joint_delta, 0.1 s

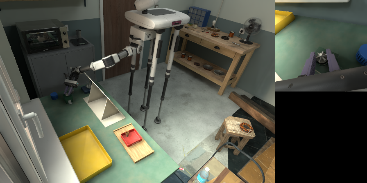R joints -16 89 119 80 143 83 -119, 920 -83 84, 68 51 -53, 59 -81 -1, 28. Torso joints 656. Base. Camera 1295 1166 1039, -56 -57 -59, -75 65 9

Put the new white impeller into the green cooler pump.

R500500500500499499500514 B500500500
